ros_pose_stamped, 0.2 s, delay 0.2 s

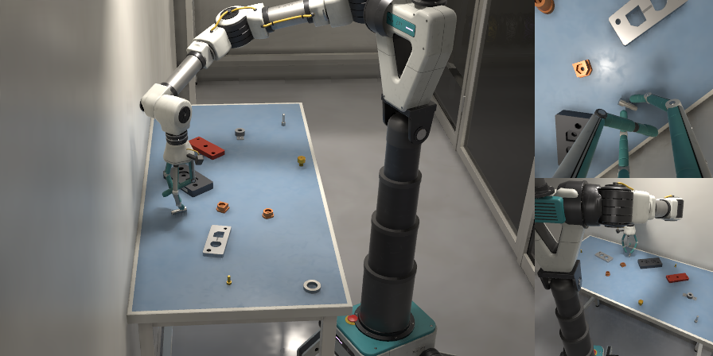R 578 -248 890, -5 1 -100, 99 -16 -5, 49, tips 0 53 154, 17 10 199, -18 10 200. Base. Camera 1282 1504 2113, -42 -75 -52, -88 48 1
pose: {position: {x: 0.5776, y: -0.2477, z: 0.8900}, orientation: {x: -0.762, y: -0.647, z: 0.016, w: 0.019}}
gripper: {position: 0.0495}
thumb: {thumb_x: 0.0000, thumb_y: 0.0534, thumb_z: 0.1542}
index: {index_x: 0.0172, index_y: 0.0100, index_z: 0.1992}
middle: {middle_x: -0.0176, middle_y: 0.0098, middle_z: 0.1996}
base: {forward: 0.0000, left: 0.0000, turn_left: 0.000}

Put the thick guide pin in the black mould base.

pose: {position: {x: 0.5844, y: -0.2580, z: 0.8676}, orientation: {x: -0.742, y: -0.670, z: 0.017, w: 0.019}}
gripper: {position: 0.0494}
thumb: {thumb_x: 0.0000, thumb_y: 0.0529, thumb_z: 0.1544}
index: {index_x: 0.0173, index_y: 0.0101, index_z: 0.1992}
middle: {middle_x: -0.0174, middle_y: 0.0100, middle_z: 0.1990}
base: {forward: -0.0001, left: 0.0001, turn_left: 0.000}
